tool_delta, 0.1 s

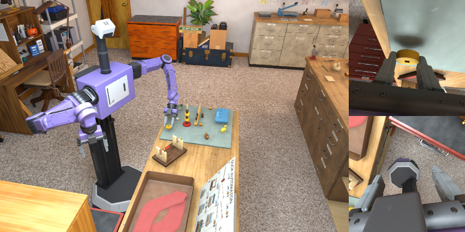R -372 797 899, 0 100 0, -91 0 -40, 94. L -50 1082 1487, -17 81 -56, 96 0 -30, 40. Base. Camera 1130, 0 56 83, 100 1 0

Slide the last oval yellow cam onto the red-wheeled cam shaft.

R500500500 L479510457509500512460
